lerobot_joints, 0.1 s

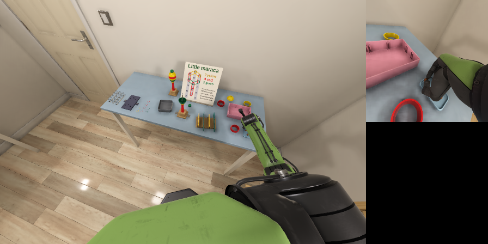R joints 6 37 77 -71 92, 465 -532 13, 21 1 -98, 3 -100 0, 0, tips 18 35 106, 18 57 108, 6 44 68, -10 40 60. Torso joints 749. Base. Head -12 55. Camera 121 -16 713, 56 -12 -82, -21 -98 0
{"j1.pos": 6.4, "j2.pos": 36.9, "j3.pos": 76.8, "j4.pos": -71.3, "j5.pos": 92.3, "grip.pos": 0, "thumb_x.pos": 17.6, "thumb_y.pos": 35.3, "thumb_z.pos": 106.0, "index_x.pos": 18.5, "index_y.pos": 57.0, "index_z.pos": 107.6, "middle_x.pos": 6.4, "middle_y.pos": 43.6, "middle_z.pos": 68.0, "ring_x.pos": -10.0, "ring_y.pos": 40.5, "ring_z.pos": 60.1, "t1.pos": 748.6, "forward.pos": 0.0, "left.pos": 0.0, "turn_left.pos": 0.0, "pan.pos": -12.0, "tilt.pos": 54.9}

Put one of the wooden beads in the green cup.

{"j1.pos": 7.1, "j2.pos": 37.2, "j3.pos": 78.5, "j4.pos": -74.9, "j5.pos": 93.9, "grip.pos": 0, "thumb_x.pos": 17.6, "thumb_y.pos": 37.2, "thumb_z.pos": 105.0, "index_x.pos": 19.0, "index_y.pos": 54.9, "index_z.pos": 106.2, "middle_x.pos": 6.3, "middle_y.pos": 43.5, "middle_z.pos": 66.9, "ring_x.pos": -10.0, "ring_y.pos": 41.4, "ring_z.pos": 59.3, "t1.pos": 748.6, "forward.pos": 0.0, "left.pos": 0.0, "turn_left.pos": 0.0, "pan.pos": -12.1, "tilt.pos": 54.9}
